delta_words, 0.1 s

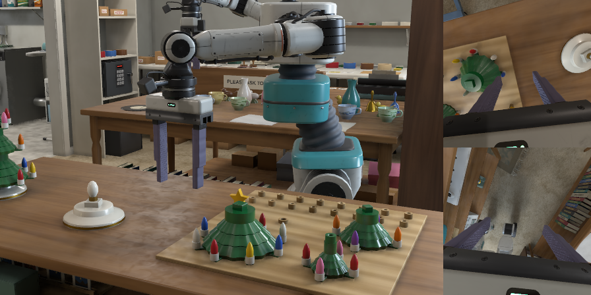R -101 171 1952, 0 100 0, 17 0 99, 128. L -84 317 1091, -1 100 0, -86 -1 51, 75. Base. Camera 1203, 0 23 97, 100 0 0

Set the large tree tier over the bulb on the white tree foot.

R right 0 L right 47 down 1 near 25 ccw 5 B500500500
